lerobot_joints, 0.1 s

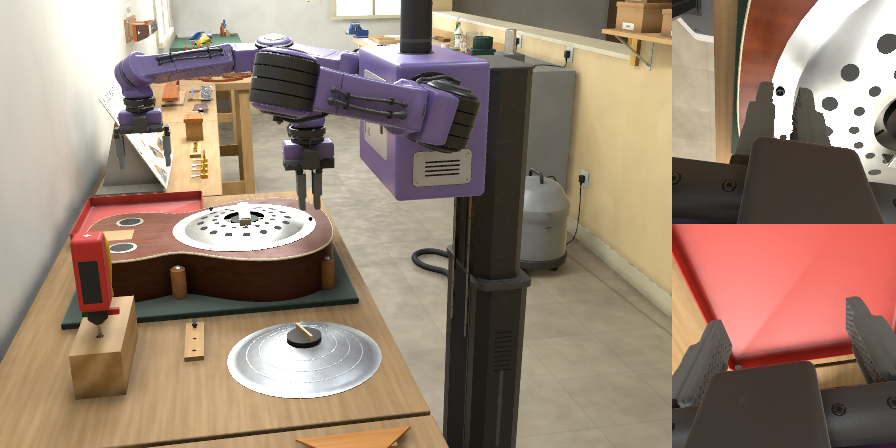R joints 102 48 73 69 -47 -104 -37, 607 -354 139, 0 0 -100, 100 0 0, 94. L joints 107 23 80 133 72 92 -10, 265 13 125, 0 0 -100, 100 0 0, 18. Torso joints 785. Base. Camera 439 1378 552, -15 -93 -32, -99 17 -2
{"right_j1.pos": 102.4, "right_j2.pos": 47.7, "right_j3.pos": 73.3, "right_j4.pos": 69.5, "right_j5.pos": -47.1, "right_j6.pos": -103.9, "right_j7.pos": -37.0, "right_grip.pos": 100, "left_j1.pos": 107.4, "left_j2.pos": 23.0, "left_j3.pos": 79.6, "left_j4.pos": 133.4, "left_j5.pos": 72.2, "left_j6.pos": 91.8, "left_j7.pos": -9.7, "left_grip.pos": 19, "t1.pos": 784.5, "forward.pos": 0.0, "left.pos": 0.0, "turn_left.pos": 0.0}

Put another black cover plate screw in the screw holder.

{"right_j1.pos": 102.4, "right_j2.pos": 47.7, "right_j3.pos": 73.3, "right_j4.pos": 69.5, "right_j5.pos": -47.1, "right_j6.pos": -103.9, "right_j7.pos": -37.0, "right_grip.pos": 100, "left_j1.pos": 106.6, "left_j2.pos": 22.1, "left_j3.pos": 79.2, "left_j4.pos": 133.2, "left_j5.pos": 71.4, "left_j6.pos": 91.0, "left_j7.pos": -8.6, "left_grip.pos": 19, "t1.pos": 784.6, "forward.pos": 0.0, "left.pos": 0.0, "turn_left.pos": 0.0}
